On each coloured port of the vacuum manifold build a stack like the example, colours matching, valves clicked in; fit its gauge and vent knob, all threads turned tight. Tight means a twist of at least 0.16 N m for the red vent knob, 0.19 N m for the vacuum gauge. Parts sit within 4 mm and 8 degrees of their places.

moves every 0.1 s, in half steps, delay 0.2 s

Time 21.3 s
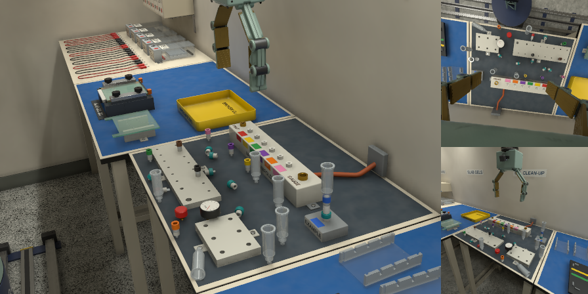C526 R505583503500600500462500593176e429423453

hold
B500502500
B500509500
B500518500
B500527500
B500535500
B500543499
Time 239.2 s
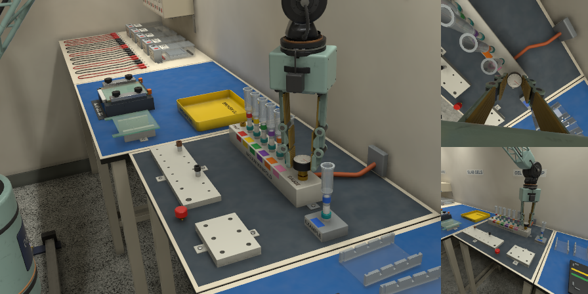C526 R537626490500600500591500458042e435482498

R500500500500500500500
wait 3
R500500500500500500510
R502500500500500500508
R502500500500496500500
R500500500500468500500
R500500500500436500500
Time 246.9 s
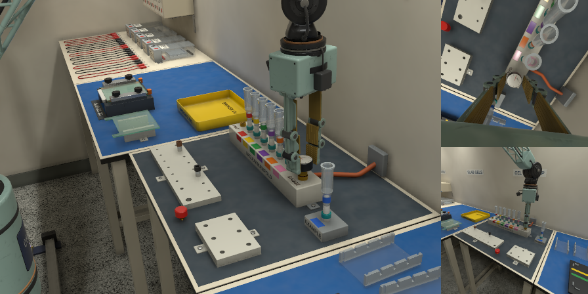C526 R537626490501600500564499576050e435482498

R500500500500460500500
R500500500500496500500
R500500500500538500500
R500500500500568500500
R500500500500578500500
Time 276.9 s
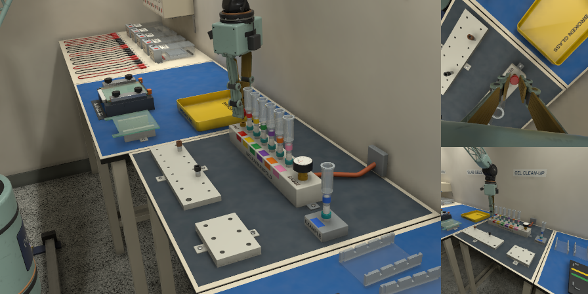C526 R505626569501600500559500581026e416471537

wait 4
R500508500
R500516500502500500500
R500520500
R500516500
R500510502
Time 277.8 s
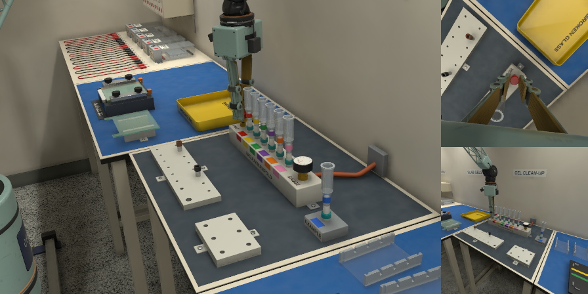C526 R505628569500600500559500581026e417472538

R500504500500506500500
R500504500500534500500
R500504500500566500500
R500504502500578500500
R500504502502580500500
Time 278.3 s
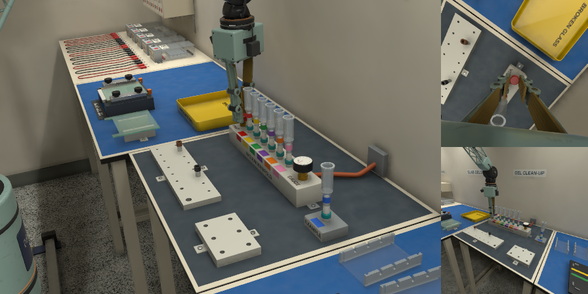C526 R505629569500600500572500569026e417472538

R500504500502580500500
R500504500502580500500
R500504502500578500500
R500502502500558500500
R500498502500526500500
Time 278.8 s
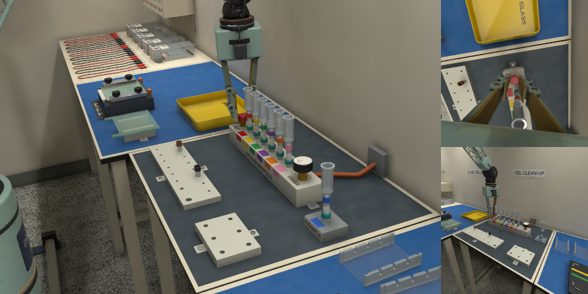C526 R505629569501600500600499493026e417472538

R500496500
hold
hold
R500498502502502500510
R500500502502498500508
R500500500500468500500
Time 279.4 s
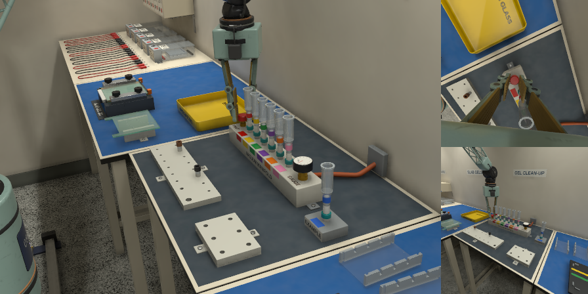C526 R505629569501600500598500481026e417472538

R500500500500438500500
R500500500500424500500
R500500500500422500500
R500500500500422500500
R500502500500420500500
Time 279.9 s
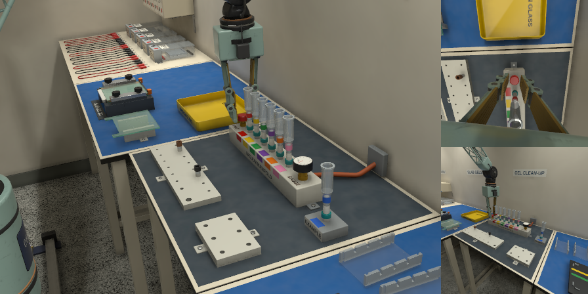C526 R505629569500600501594499535035e417472538

R500502500500420500487
R500500500500440500500
R500498500500472500500
R500500500500514500500
R502500500500554500500
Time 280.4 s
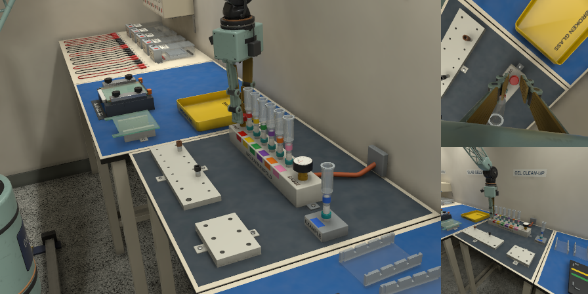C526 R505629569500600501559499581029e418472538

R502500500500576500500
R502500500500582500493
R500500500500582500500
R500500500500582500504
R500500500500580500500
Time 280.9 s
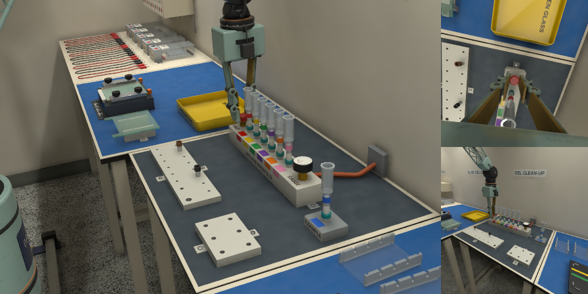C526 R505629569500600501593499536026e417472538

R500500500500566500510
R500500500500536500508
R500500500500494500500
R500500500500452500500
R500500500500428500500
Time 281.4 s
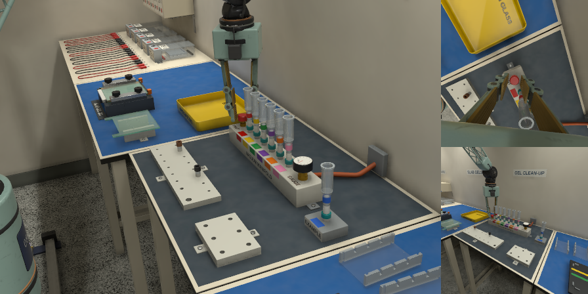C526 R505629569501600500599499483037e417472538

R500500500500420500500
R500500500500420500500
R500500500500420500500
R500500500500420500500
R500500500500430500487
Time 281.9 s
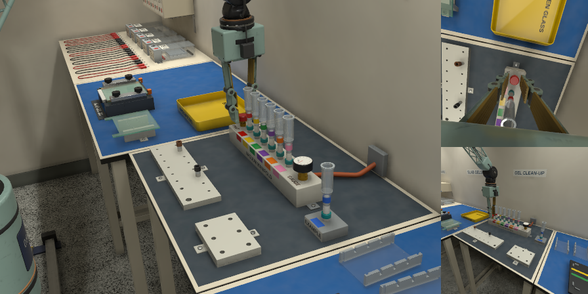C526 R505629569500600501583499556035e417472538

R500500500498458500500
R500500500498496500500
R500500500500540500500
R500500500502568500500
R500500500500580500500
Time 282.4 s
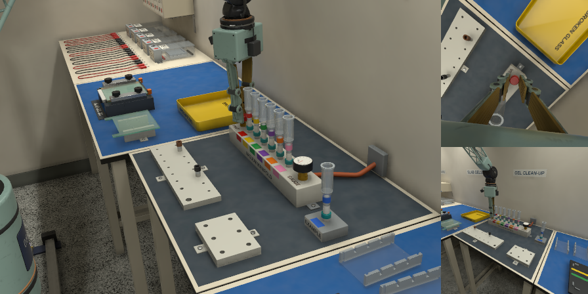C526 R505629569500600500569500572027e417472538

R500500500500582500493
R500500500500580500500
R500500500502580500504
R500500500502574500510
R500500500500546500508
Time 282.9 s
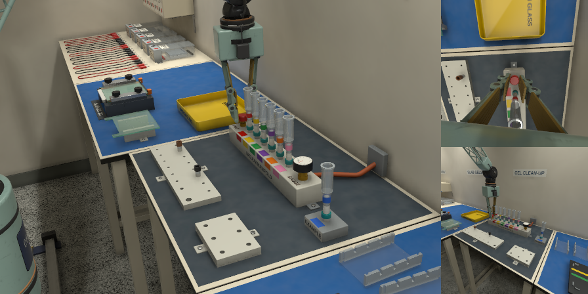C526 R505629569500600500599500511026e417472538

R500500500500512500500
R500500500500470500500
R500500500500436500500
R500502502500420500500
R500500500500418500500
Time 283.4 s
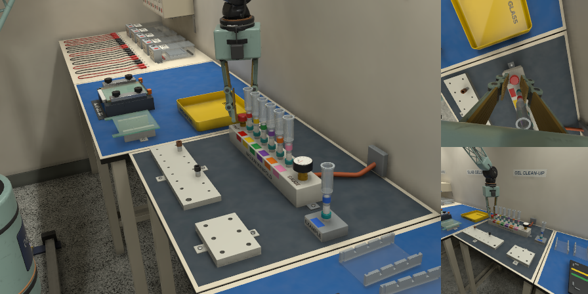C526 R505629569500600500600500499035e417472538

R500500500500420500500
R500500500500420500500
R500500500500422500487
R500500500500446500500
hold
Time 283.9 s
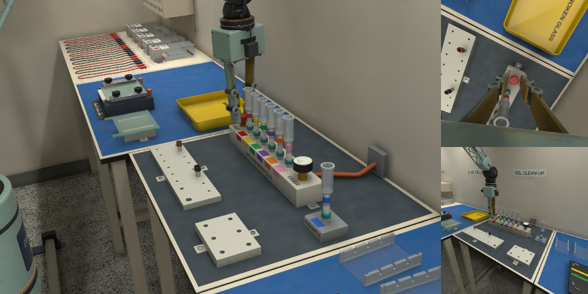C526 R505630569500600501572500570035e418472538

R502500500500522500500
R502500500500560500500
R502500500500578500493
R500500500500582500504
R500500500500582500500
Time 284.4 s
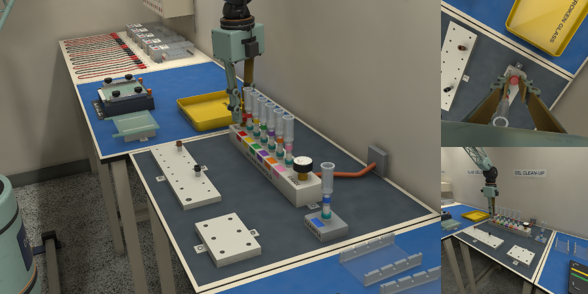C526 R505630569500600501580500560026e418472538

R500500500500582500500
R500500500500580500500
R500500500500558500500
R500500500500526500500
hold
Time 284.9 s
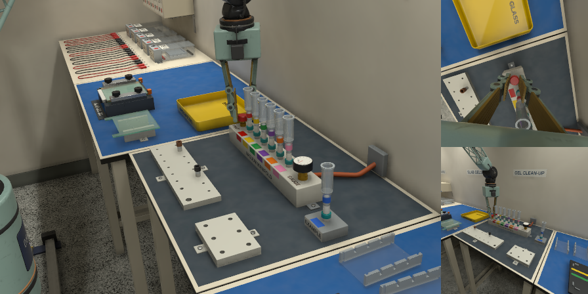C526 R505630569501600500599499486026e417472538

hold
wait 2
R500500500500500500510
R500500500500496500508
R500500500500468500500
R500500500500436500500
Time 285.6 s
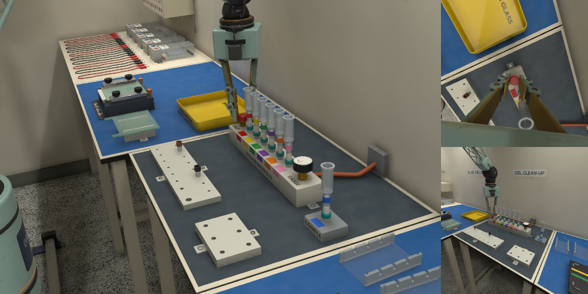C526 R505630569501600500599499483031e417472538

R500500500500422500500
R500500500500420500500
R500500500500420500500
R500500500500420500500
R500500500500422500487
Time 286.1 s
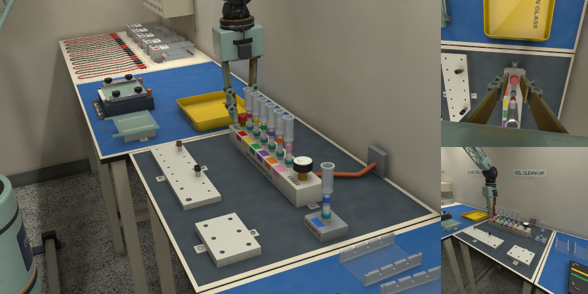C526 R505630569500600501589499545034e417472538

R500500500500446500500
hold
R500500500500524500500
R502500500500560500500
R502500500500578500500
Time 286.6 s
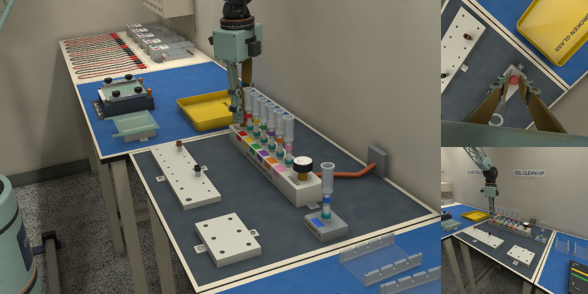C526 R505630569500600501561499579027e418472538

R502500500500582500493
R500500500500580500500
R500500500500580500504
R500500500500580500510
R500500500500560502508
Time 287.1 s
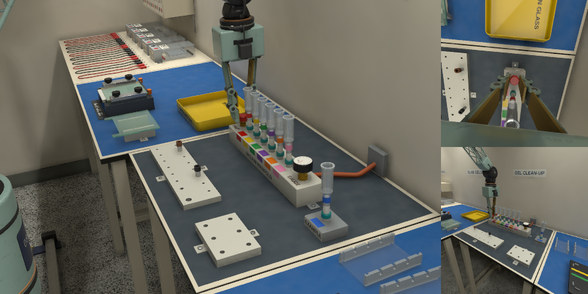C526 R505630569501600501598499518026e417472538

R500500500500528500500
R500502500500486500500
R500500500500446500500
R502500500500424500500
R500500500500418500500
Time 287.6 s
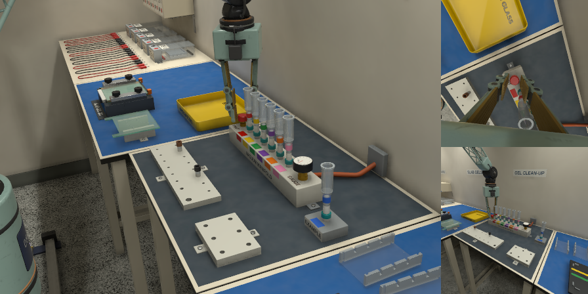C526 R505630569501600500599499488035e417472538

R500500500500420500500
R500500500500420500500
R500500500500420500500
R500500500500434500487
R500500500500466500500
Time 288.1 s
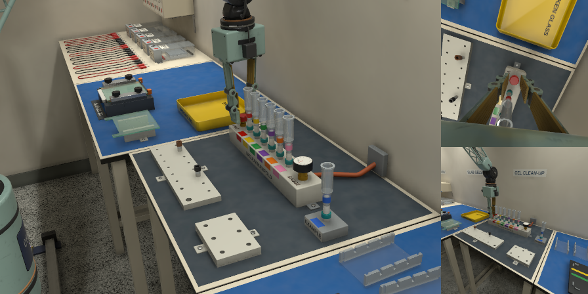C526 R505630569500600501576499565035e418472538

R500500500500506500500
R500500500500548500500
R500500500500572500500
R500500500500580500500
R500500500500580500493
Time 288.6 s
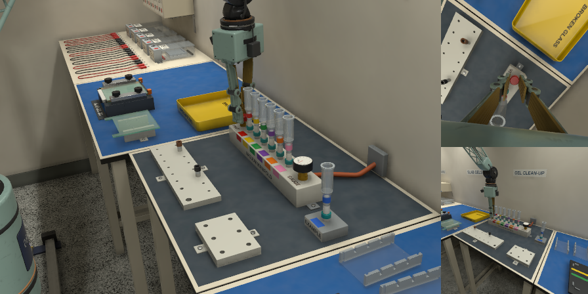C526 R505630569500600501571499570026e418472538

R500500502500580500504
R500500500500580500500
R500500500500570500510
R500500500500542500508
R500500502500504500500
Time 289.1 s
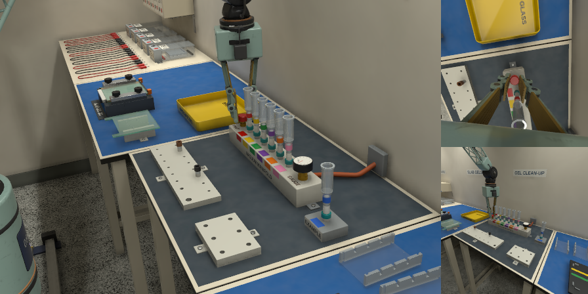C526 R505630569501600500600499494029e417472538

R500500500500460500500
R500500500500430500500
R500500500500420500500
R500500500500420500500
R500500500500420500500
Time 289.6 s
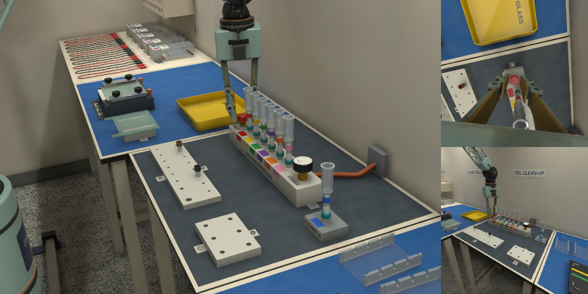C526 R505630569501600500598499518034e417472538

R500500500500420500500
R500500500500426500487
R500500500500452500500
R500500500500488500500
R500500500500532500500
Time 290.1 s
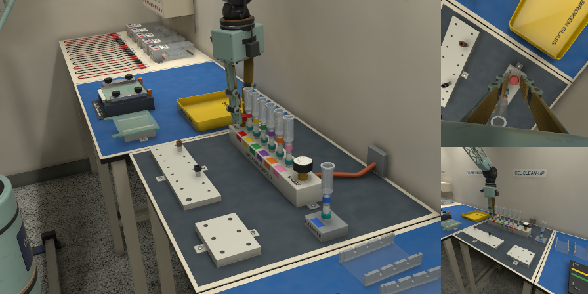C526 R505630569500600501562499579031e418472538

R502500500500564500500
R500500500500578500493
R500500500500582500504
R500500500500582500500
R500500500502580500500
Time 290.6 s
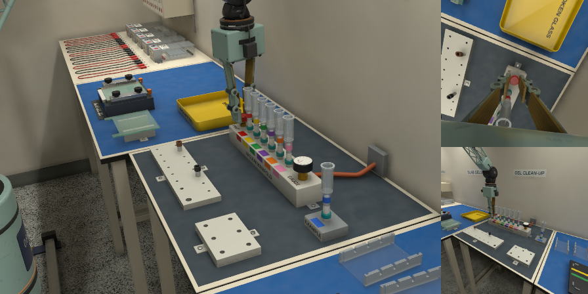C526 R505630569501600500590499544026e417472538

R500500500502578500500
R500500500500552500500
hold
R500500500500502500500
hold
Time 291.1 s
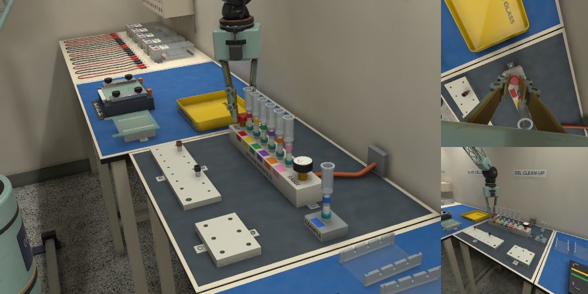C526 R505630569501600500599499485026e417472538

R500500500500500500510
R500500500500502500508
hold
R500500500500474500500
R500500500500440500500
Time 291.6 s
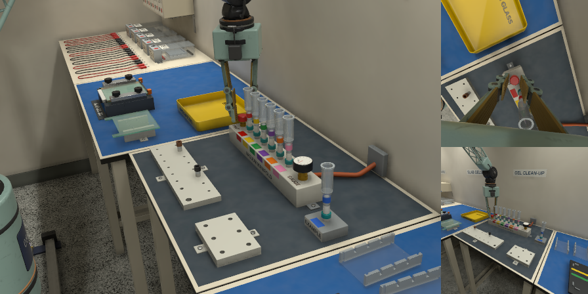C526 R505630569501600500599499483036e417472538

R500500500500424500500
R500500500500420500500
R500500500500420500500
R500500500500420500500
R500500500500420500487
